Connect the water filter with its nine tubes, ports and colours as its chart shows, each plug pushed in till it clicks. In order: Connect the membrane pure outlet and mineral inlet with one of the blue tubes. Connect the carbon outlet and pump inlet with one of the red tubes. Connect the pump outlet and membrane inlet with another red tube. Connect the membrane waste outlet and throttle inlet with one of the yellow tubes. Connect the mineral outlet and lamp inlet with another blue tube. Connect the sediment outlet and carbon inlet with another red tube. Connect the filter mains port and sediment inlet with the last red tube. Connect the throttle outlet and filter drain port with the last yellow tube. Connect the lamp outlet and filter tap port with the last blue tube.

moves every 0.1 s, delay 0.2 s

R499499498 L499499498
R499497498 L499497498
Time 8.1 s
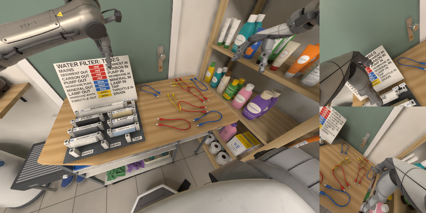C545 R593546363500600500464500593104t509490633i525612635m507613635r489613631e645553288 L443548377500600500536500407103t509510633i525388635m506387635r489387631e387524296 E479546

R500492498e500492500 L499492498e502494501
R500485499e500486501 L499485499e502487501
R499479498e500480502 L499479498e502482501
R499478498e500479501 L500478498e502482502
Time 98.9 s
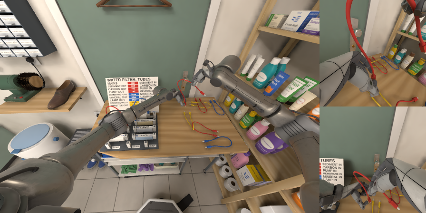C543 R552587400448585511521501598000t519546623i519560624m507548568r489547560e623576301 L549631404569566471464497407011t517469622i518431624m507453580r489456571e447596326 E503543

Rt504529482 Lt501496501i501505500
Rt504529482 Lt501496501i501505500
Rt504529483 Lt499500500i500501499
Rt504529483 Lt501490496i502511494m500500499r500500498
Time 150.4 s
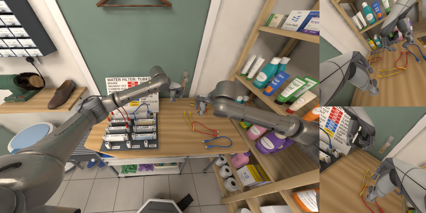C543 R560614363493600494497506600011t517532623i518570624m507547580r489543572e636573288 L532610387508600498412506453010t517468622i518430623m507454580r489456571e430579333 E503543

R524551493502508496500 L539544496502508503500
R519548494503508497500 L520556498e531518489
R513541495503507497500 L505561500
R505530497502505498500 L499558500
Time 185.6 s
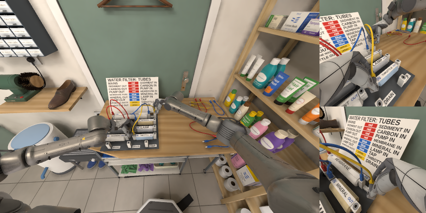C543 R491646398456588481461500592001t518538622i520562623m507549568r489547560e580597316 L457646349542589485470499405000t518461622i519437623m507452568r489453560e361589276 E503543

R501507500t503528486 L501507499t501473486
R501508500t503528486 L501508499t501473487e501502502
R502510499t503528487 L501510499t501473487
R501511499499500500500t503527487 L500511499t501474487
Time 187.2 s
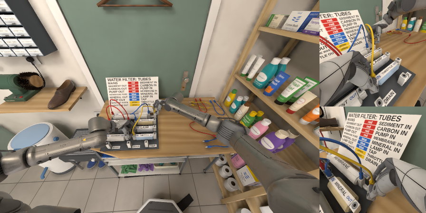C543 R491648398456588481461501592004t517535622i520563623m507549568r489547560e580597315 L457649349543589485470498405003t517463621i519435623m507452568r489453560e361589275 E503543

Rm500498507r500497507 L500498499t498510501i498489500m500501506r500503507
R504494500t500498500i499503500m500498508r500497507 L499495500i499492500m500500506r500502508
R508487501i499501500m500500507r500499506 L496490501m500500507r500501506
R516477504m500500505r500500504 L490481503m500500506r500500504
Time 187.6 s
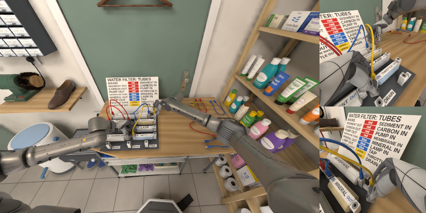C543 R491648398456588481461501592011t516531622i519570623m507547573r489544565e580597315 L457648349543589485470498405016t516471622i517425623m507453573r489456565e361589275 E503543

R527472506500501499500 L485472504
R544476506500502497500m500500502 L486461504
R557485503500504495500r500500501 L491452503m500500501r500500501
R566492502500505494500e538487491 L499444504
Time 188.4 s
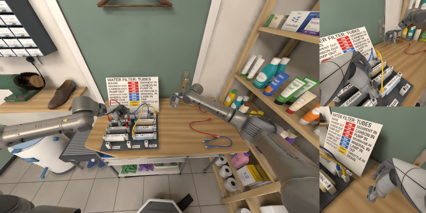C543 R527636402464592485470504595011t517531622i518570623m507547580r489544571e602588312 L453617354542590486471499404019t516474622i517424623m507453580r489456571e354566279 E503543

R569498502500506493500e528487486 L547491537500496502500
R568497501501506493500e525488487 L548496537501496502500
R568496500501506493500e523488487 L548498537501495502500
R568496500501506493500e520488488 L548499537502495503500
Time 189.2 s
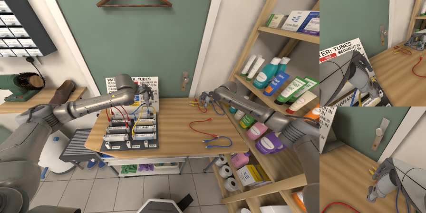C543 R585634404482598492488506599011t517531622i518570623m507547580r489544571e625578299 L490610385539591490483496402019t516474622i517424623m507453580r489456571e387577316 E503543

R564504500502506493500 L542509534502495502500
R562509500502506493500 L541512532502495501500
R557516500502506494500 L538514531502495501500
R547523500502505494500 L534516528502496501500
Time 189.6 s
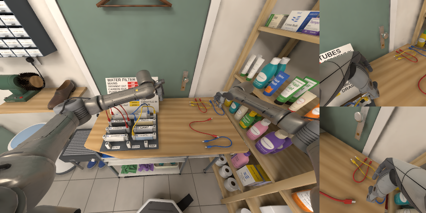C543 R613636404490599496497504600011t517531622i518570623m507547580r489544571e631575294 L509613400537593492490496401019t516474622i517424623m507453580r489456571e409578328 E503543

R535527500503505494500 L528516524502496501500
R518525500502504495500 L520513518e535500505
R505519499502503496500 L511509511502497500500
R497509498 L504503505
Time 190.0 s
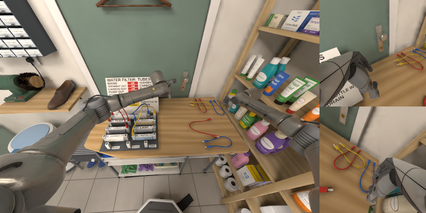C543 R632646405497600499505501600011t517531622i518570623m507547580r489544571e630578292 L523619411536593494495496400019t516474622i517424623m507453580r489456571e430579333 E503543

R497502498 L499502500501499500500
hold
hold
L499500499
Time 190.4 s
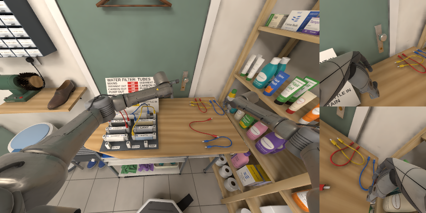C543 R633650405500600500507500600011t517531622i518570623m507547580r489544571e629581292 L525620414535593496496497400019t516474622i517424623m507453580r489456571e435579334 E503543

hold
R497498498 L498500498
R496498498 L497500498
L497499499
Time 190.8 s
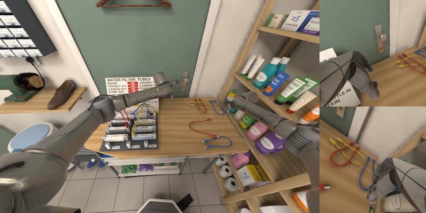C543 R633650405500600500507500600011t517531622i518570623m507547580r489544571e629581292 L525621414535593496497497400019t516474622i517424623m507453580r489456571e435579334 E503543

hold
hold
hold
R498506498500504500500
R498515497500509500500
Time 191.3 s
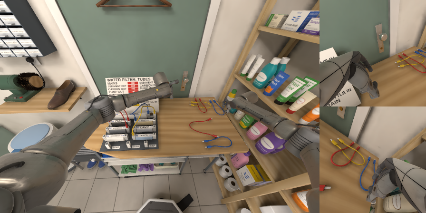C543 R632650405500600500507500600011t517531622i518570623m507547580r489544571e629581292 L525621414536593496497497400019t516474622i517424623m507453580r489456571e435579334 E503543

R498523497500511500500
R499526499500510500500
R499525500
R500520500500502499500
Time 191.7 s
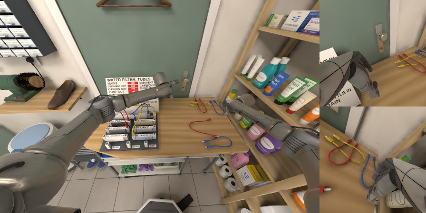C543 R632656405500600500517500599011t517531622i518570623m507547580r489544571e626586292 L525621414535593496497497400019t516474622i517424623m507453580r489456571e435579334 E503543

R500513500
R499507500
R499502499
Ri500500501
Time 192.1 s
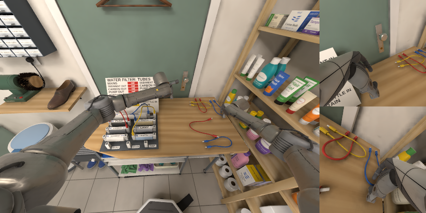C543 R632666405500600499522501598011t517531622i518570623m507547580r489544571e621591295 L525621414535593496497497400019t516474622i517424623m507453580r489456571e435579333 E503543

hold
hold
Rt501503500i500498500
Rt501504500i500496500
Rt501504500i500496500
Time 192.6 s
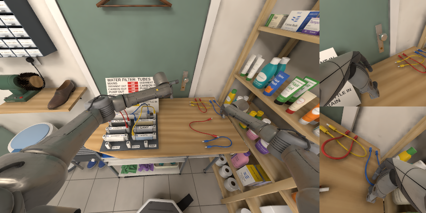C543 R632666406500600500522500598011t517531622i518570623m507547580r489544571e621591295 L525621414536593496497497400019t516474622i517424623m507453580r489456571e435579334 E503543

Rt500504500i500496500
Rt501504501i501496501
Rt501504501i501496501
Rt501505500i501496500
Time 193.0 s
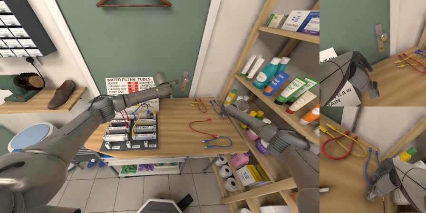C543 R632666406500600500522500598005t517536622i518566623m507547580r489544571e621591295 L525621414536593496497497400019t516474622i517424623m507453580r489456571e435579334 E503543

Rt501506500i500495500
Rt501506500i500495500
Rt501505500
Rt501506499i500495500
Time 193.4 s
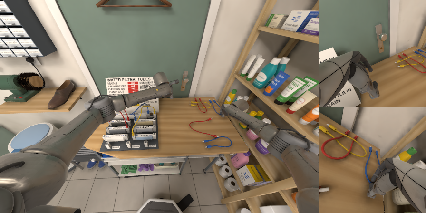C543 R632666406500600500522500598000t518541623i519561623m507547580r489544571e621591295 L525621414536593496497497400019t516474622i517424623m507453580r489456571e435579334 E503543

Rt501507499
Rt500503499i500499500
Rt502514494i502489494m500500499r500500499
Rt503524488i504479487m500500497r500500497
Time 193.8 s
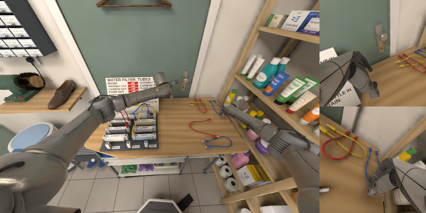C543 R632666406500600500522500598000t518544624i519559625m507547580r489544571e621591295 L525621414536593496497497400019t516474622i517424623m507453580r489456571e435579334 E503543

R499495499t504531482i506473481m500500496
R499490499t504530482r500500497
R497478499500499501500t504530482m500500497r500500497
R494463498500498502500t504530482m500500497r500500497
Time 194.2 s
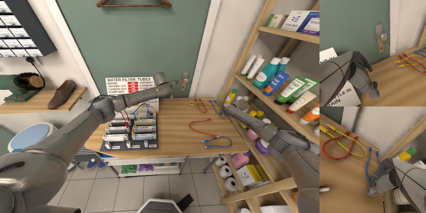C543 R632666406500600500522500598000t519545624i520559624m507547577r489544569e621591295 L525621414536593496497497400019t516474622i517424623m507453580r489456571e435579334 E503543

R491449499500497503500t504530482m500500497r500500497
R489442500500496505500t504530482m500500497r500501497
R488439501499495505500t504530481m500500497r500501497
R487439501499495505500t504530481i506473480m500500497r500501497e509469506
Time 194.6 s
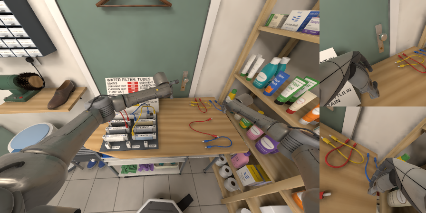C543 R630653406498600500519501598000t519545624i520559624m507547573r489544565e627585293 L525621414535593496496497400019t516474622i517424623m507453580r489456571e435579333 E503543

R484440501499495506500t504530481m500500497r500501498e506470508
R481440502499494506500t504530481m500501498r500501498e502473508
R476442502500494506500t504530481m500501498r500502499e500475509
R469446503500494507500t504530481m500502499
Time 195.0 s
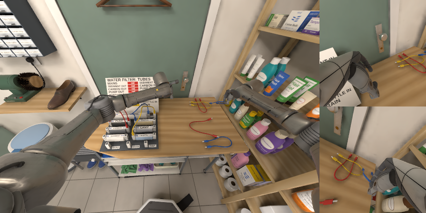C543 R625628406491600499512502599000t519545624i519559624m507547570r489545561e632573292 L525621414535593496497497400019t516474622i517424623m507453580r489456571e435579333 E503543

R462451504500494507500t504530481m500501499
R455458505500494507500t504530481
R451465506500494506500t504530481
R447471507500494506500t504530481
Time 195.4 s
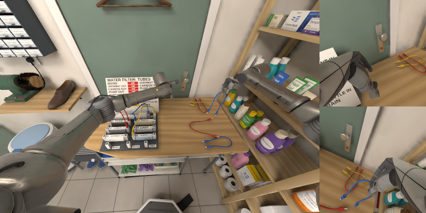C543 R613607408482598498504502600000t519545624i519559624m507549568r489547560e633564295 L525621414535593496497497400019t516474622i517424623m507453580r489456571e435579334 E503543

R444476507500494506500t504530481
R443480506500495506500t504530481
R444482505501495505500t504530481e479498520
R446484505501495505500t504530481e478497520
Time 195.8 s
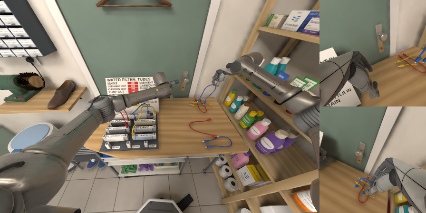C543 R591594411474597496495502600000t519545624i519559624m507549568r489547560e627561302 L525621414535593496497497400019t516474622i517424623m507453580r489456571e435579333 E503543

R455487504501496504500t504530481e479498519
R467490503501498503500t504530481e483499515
R481494501501499502500t504530481
R492496500t504530481
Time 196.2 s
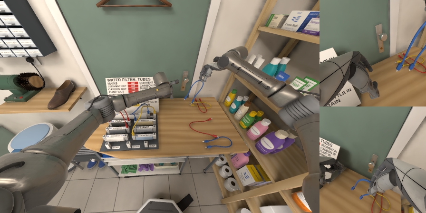C543 R569588414468595495488501599000t519545624i519559624m507549568r489547560e620560309 L525621414536593496497497400019t516474622i517424623m507453580r489456571e435579333 E503543

Rt504530481
R499499498500500501500t504530481
Rt504530481
Rt504530481
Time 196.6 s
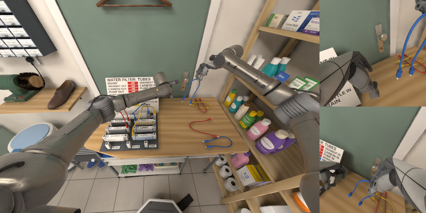C543 R565587415466594496487500599000t519545624i519559624m507549568r489547560e618560311 L525621414536593496497497400019t516474622i517424623m507453580r489456571e435579333 E503543

Rt504530481
Rt504530481
Rt504530481
Rt504530481
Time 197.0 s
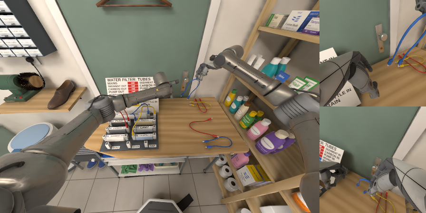C543 R565587415466594495487500599000t519545624i519559624m507549568r489547560e618560310 L525621414536593496497497400019t516474622i517424623m507453580r489456571e435579333 E503543

Rt504530481
Rt504530481
Rt504530481
Rt504530481
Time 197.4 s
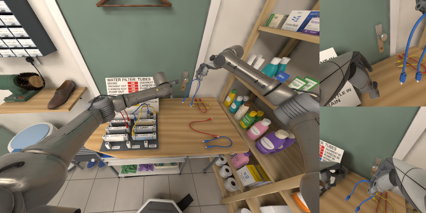C543 R565587415466594495487500599000t519545624i519559624m507549568r489547560e618560310 L525621414535593496497497400019t516474622i517424623m507453580r489456571e435579333 E503543

Rt504530481
Rt504530481
Rt504530481
Rt504530481
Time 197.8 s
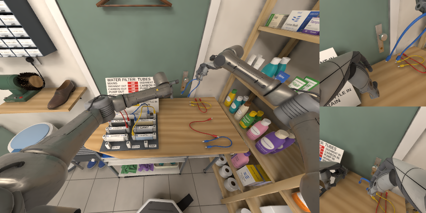C543 R565587415466594495487500599000t519545624i519559624m507549568r489547560e618560310 L525621414536593496497497400019t516474622i517424623m507453580r489456571e435579333 E503543

Rt504530481
Rt504530481
Rt504530481
Rt504530481
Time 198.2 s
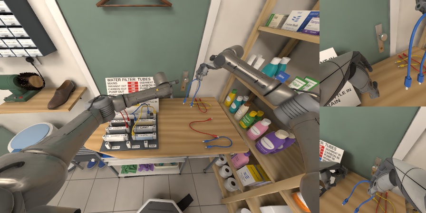C543 R565587415466594495487500599000t519545624i519559624m507549568r489547560e618560310 L525621414536593496497497400019t516474622i517424623m507453580r489456571e435579333 E503543

Rt504530481
Rt504530481
Rt504530481
Rt504530481
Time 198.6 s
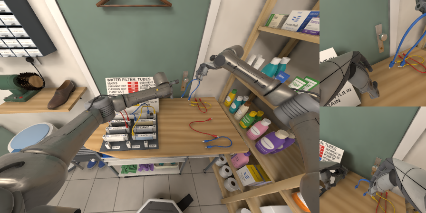C543 R565587415466594495487500599000t519545624i519559624m507549568r489547560e618560310 L525621414536593496497497400019t516474622i517424623m507453580r489456571e435579333 E503543

Rt504530481
Rt504530481
Rt504530481
Rt504530481
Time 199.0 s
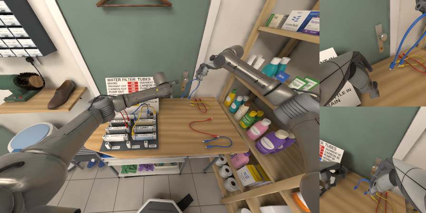C543 R565587415466594495487500599000t519545624i519559624m507549568r489547560e618560310 L525621414536593496497497400019t516474622i517424623m507453580r489456571e435579333 E503543

Rt504530481
Rt504530481
Rt504530481
Rt504530481
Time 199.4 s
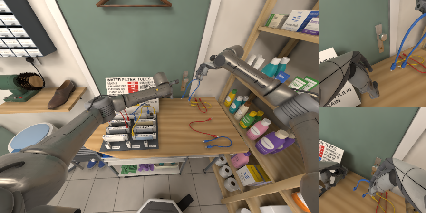C543 R565587415466594495487500599000t519545624i519559624m507549568r489547560e618560310 L525621414536593496497497400019t516474622i517424623m507453580r489456571e435579333 E503543

Rt504530481
Rt504530481
Rt504530481
Rt504530481
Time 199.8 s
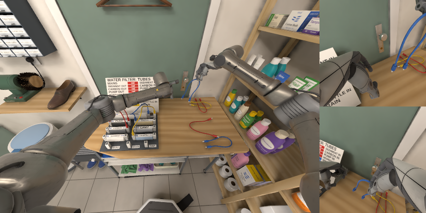C543 R565587415466594495487500599000t519545624i519559624m507549568r489547560e618560310 L525621414536593496497497400019t516474622i517424623m507453580r489456571e435579333 E503543

Rt504530481
Rt504530481
Rt504530481
Rt504530481
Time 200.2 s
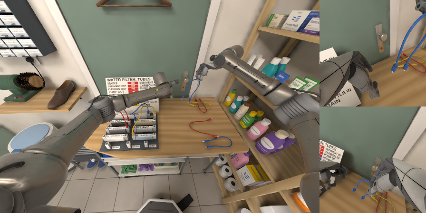C543 R565587415466594495487500599000t519545624i519559624m507549568r489547560e618560310 L525621414536593496497497400019t516474622i517424623m507453580r489456571e435579333 E503543

Rt504530481
Rt504530481
Rt504530481 L507500501500502504500
Rt504530481 L518501505501505509500
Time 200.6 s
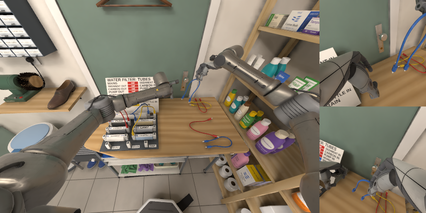C543 R565587415466594495487500599000t519545624i519559624m507549568r489547560e618560310 L525621414536593496497497400019t516474622i517424623m507453580r489456571e435579333 E503543

Rt504530481 L531503506502507512500
Rt504530481 L539505506502507512500
Rt504530481 L538506502502505509500
Rt504530481 L530505497501503505500
